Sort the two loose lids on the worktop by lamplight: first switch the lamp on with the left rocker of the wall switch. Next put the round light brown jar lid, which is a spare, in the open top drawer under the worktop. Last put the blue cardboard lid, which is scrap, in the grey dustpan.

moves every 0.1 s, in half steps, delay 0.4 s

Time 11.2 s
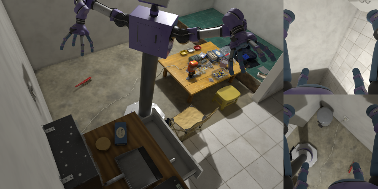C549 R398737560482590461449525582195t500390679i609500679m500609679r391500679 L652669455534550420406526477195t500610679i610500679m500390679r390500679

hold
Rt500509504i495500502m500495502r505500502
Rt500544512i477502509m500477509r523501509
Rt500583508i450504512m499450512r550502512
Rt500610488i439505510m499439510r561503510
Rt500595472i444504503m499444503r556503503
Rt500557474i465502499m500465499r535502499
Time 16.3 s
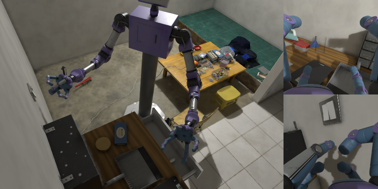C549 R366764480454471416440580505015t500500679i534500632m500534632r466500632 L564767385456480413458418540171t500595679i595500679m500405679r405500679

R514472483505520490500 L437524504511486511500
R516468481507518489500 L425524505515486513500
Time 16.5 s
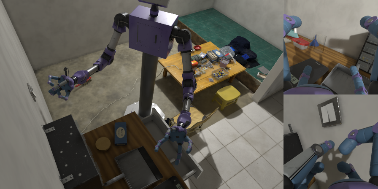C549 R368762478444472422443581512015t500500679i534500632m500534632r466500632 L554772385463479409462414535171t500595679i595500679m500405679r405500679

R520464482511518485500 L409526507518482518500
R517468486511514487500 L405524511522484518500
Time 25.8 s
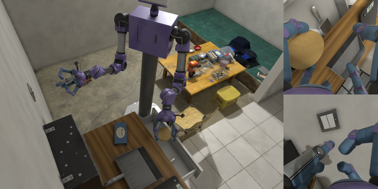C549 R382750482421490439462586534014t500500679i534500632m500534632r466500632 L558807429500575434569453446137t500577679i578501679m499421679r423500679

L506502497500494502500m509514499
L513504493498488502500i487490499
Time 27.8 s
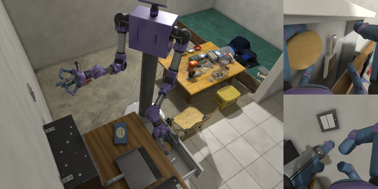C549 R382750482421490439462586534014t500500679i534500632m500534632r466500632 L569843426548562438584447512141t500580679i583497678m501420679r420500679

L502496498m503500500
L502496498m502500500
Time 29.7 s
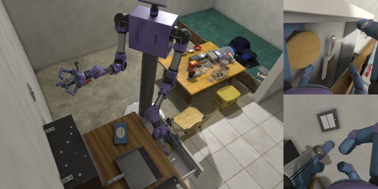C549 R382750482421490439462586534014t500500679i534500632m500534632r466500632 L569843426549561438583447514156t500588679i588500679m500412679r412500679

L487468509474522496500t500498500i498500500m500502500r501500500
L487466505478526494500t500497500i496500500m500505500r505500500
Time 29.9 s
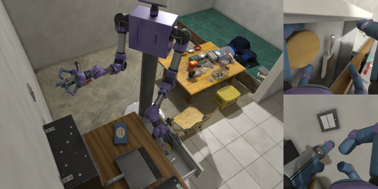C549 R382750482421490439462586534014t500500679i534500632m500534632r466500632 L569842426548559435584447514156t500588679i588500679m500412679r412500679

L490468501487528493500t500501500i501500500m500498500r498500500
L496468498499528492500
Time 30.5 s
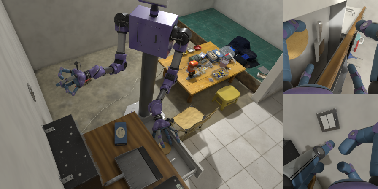C549 R382750482421490439462586534014t500500679i534500632m500534632r466500632 L564830427530542415583444502151t500586679i585498679m500415679r415500679

L513460493537508508500
L506458499537506510500
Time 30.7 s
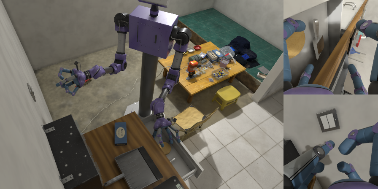C549 R382750482421490439462586534014t500500679i534500632m500534632r466500632 L565827427525547416581442492152t500586679i585499679m500414679r414500679

L499454508537506510500
L482452518535510509500
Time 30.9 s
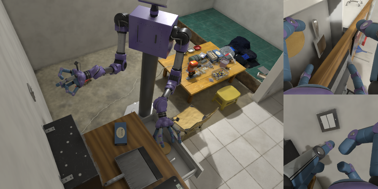C549 R382750482421490439462586534014t500500679i534500632m500534632r466500632 L566823426521557421582445482152t500586679i586500679m500414679r414500679

L464454525533512509500t500499500i499500500m500501500r501500500
L441460525529512507500t500495500i493500501m500506501r506500501
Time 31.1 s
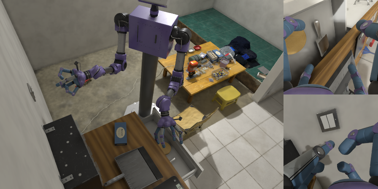C549 R382750482421490439462586534014t500500679i534500632m500534632r466500632 L567819426517568429583451472152t500586679i586500679m500414679r414500679

L422464521526510506500t500497500i497500500m500503500r503500500
L408468515520508506500t500497500i495500500m500505500r505500500
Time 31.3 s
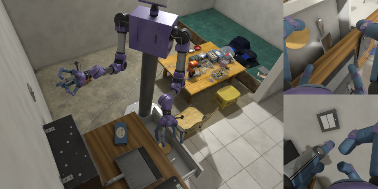C549 R382750482421490439462586534014t500500679i534500632m500534632r466500632 L565814428512577437583458463152t500586679i587500679m500414679r414500679

L399472508516506504500t500502500i500499500m500499500r499500500
L395480504514506503500t500498500i495500500m500505500r504500500
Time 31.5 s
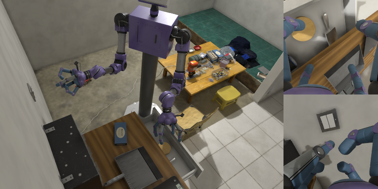C549 R382750482421490439462586534014t500500679i534500632m500534632r466500632 L559810432507583445582464455150t500585679i585500679m500415679r415500679

L393482502514504503500t500501500i501500500m500498500r498500500
L393484502512502503500
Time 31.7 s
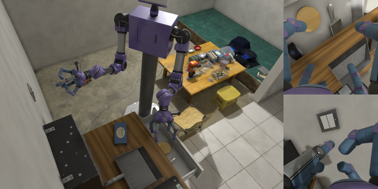C549 R382750482421490439462586534014t500500679i534500632m500534632r466500632 L549807434503587451581469450145t500583679i582500679m500418679r418500679

L391484502510502501500t500501500i503500500
L391486504508504501500
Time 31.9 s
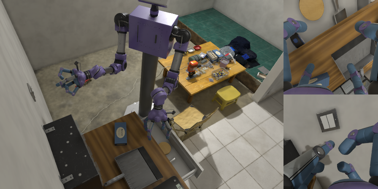C549 R382750482421490439462586534014t500500679i534500632m500534632r466500632 L541805434502589455580472447146t500583679i582500679m500418679r418500679

L393486504508504501500
L393486506508502501500
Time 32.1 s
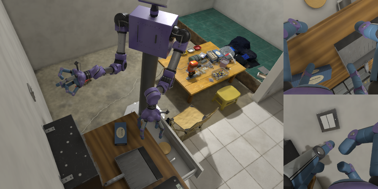C549 R382750482421490439462586534014t500500679i534500632m500534632r466500632 L526803435500592460580476445145t500583679i581500679m500418679r418500679

L395486506508502501500
L405488509506502501500
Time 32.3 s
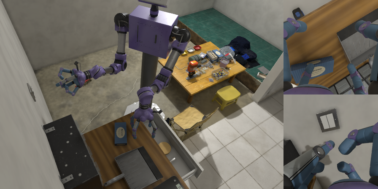C549 R382750482421490439462586534014t500500679i534500632m500534632r466500632 L514801435500593464579478443147t500583679i582500679m500417679r417500679

L421490509504502500500
L443494507502502500500
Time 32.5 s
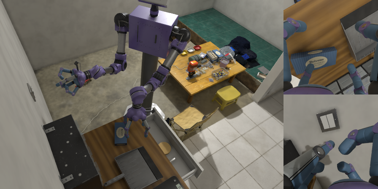C549 R382750482421490439462586534014t500500679i534500632m500534632r466500632 L506800436500594466579479442147t500583679i583500679m500417679r417500679

L463496505
L484498502
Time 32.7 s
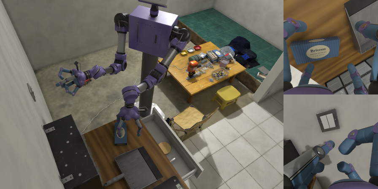C549 R382750482421490439462586534014t500500679i534500632m500534632r466500632 L492798437500595470578481441147t500583679i583500679m500417679r417500679

L496498502
hold
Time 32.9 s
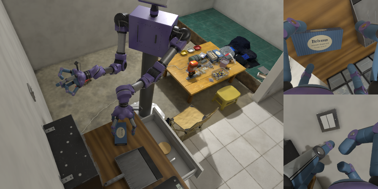C549 R382750482421490439462586534014t500500679i534500632m500534632r466500632 L485798438500596471578482440147t500583679i583500679m500417679r417500679

hold
L498514496
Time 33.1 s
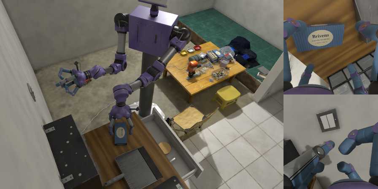C549 R382750482421490439462586534014t500500679i534500632m500534632r466500632 L483797438500596471578482440147t500583679i583500679m500417679r417500679

L499530490498500498500
L500550484496500496500
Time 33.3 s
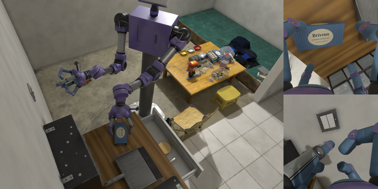C549 R382750482421490439462586534014t500500679i534500632m500534632r466500632 L483797438500596470578482440147t500583679i583500679m500417679r417500679

L500564482494502495500
L499566486494502495500
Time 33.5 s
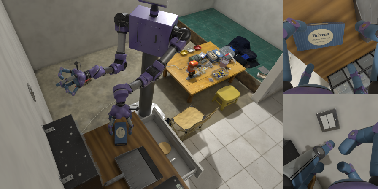C549 R382750482421490439462586534014t500500679i534500632m500534632r466500632 L483798438499596470578482440147t500583679i583500679m500417679r417500679

L499556490494500497500t500492500i494500500m500506500r506500500
L499538494t500486500i488500500m500512500r512500500
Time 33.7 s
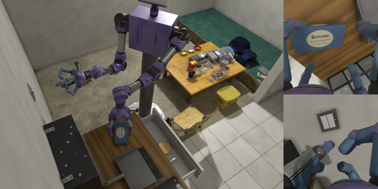C549 R382750482421490439462586534014t500500679i534500632m500534632r466500632 L483803436501595469577480440147t500583679i583500679m500417679r417500679

L500524496498500500500i488500500m500512500
L502510498i488500500m500512500r512500500
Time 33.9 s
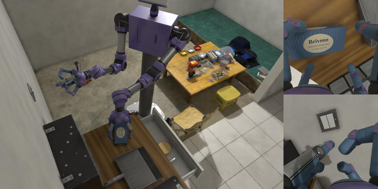C549 R382750482421490439462586534014t500500679i534500632m500534632r466500632 L483811434503595468577477440147t500583679i583500679m500417679r417500679

L500504500i495500500m500505500r505500500
Lt500497500i501500500m500499500r505500500
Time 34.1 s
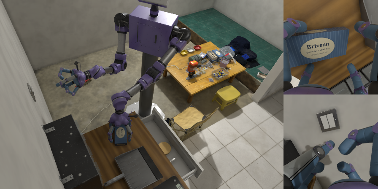C549 R382750482421490439462586534014t500500679i534500632m500534632r466500632 L483815434503594467577476440141t500580679i580500679m500419679r419500679

Lt500499500i497499500m501503500r502500500
Lt500496499i492499499m501508499r507500499
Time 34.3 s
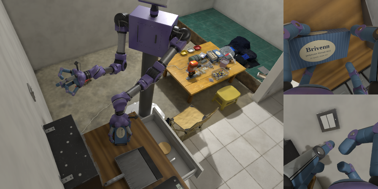C549 R382750482421490439462586534014t500500679i534500632m500534632r466500632 L483817433503594466577476440122t500570679i571500679m500429679r428500679

Lt500494499i487499499m501513499r511500499
Lt500494499i487499499m501513499
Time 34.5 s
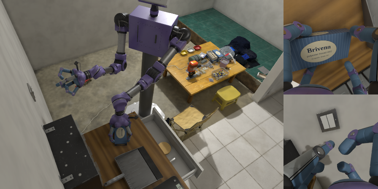C549 R382750482421490439462586534014t500500679i534500632m500534632r466500632 L483817433503594466577476440120t500569679i570501679m499430679r431500679

Li489498499m502511499r507500499
Lt500501501i498497500m503502500r495500501
Li499495500m505501500
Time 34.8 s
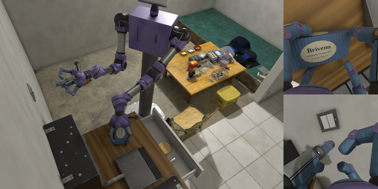C549 R382750482421490439462586534014t500500679i534500632m500534632r466500632 L483817433503594466577476440116t500567679i568501679m499431679r435500679

Li499494500m506501500
Li498494500m506503500
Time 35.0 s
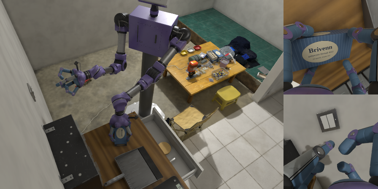C549 R382750482421490439462586534014t500500679i534500632m500534632r466500632 L483817433503594466577476440110t500563678i565503679m497434679r441500678

Li496494500
Lm505506500
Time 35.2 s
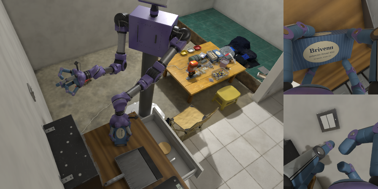C549 R382750482421490439462586534014t500500679i534500632m500534632r466500632 L483817433503594466577476440108t500562678i564504679m496435679r442500678

Li494495500
L500494500t500501500i495495500r498500500
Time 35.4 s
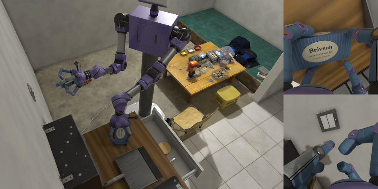C549 R382750482421490439462586534014t500500679i534500632m500534632r466500632 L483817433503594466577476440112t500564679i567502679m498433679r437500679

L500488502i494495499m505506499
L502476498
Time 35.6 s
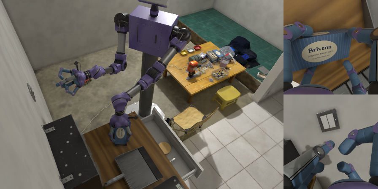C549 R382750482421490439462586534014t500500679i534500632m500534632r466500632 L483817433503594466577476440113t500564679i568501679m499432679r436500679

L505464492498502500500i493495499m506507499
L514454477494502499500i492495499
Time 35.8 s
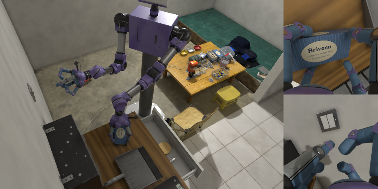C549 R382750482421490439462586534014t500500679i534500632m500534632r466500632 L483817433503594466577476440113t500564679i568501679m499432679r436500679

L524452462492504501500m506508499
L535452445488506501500
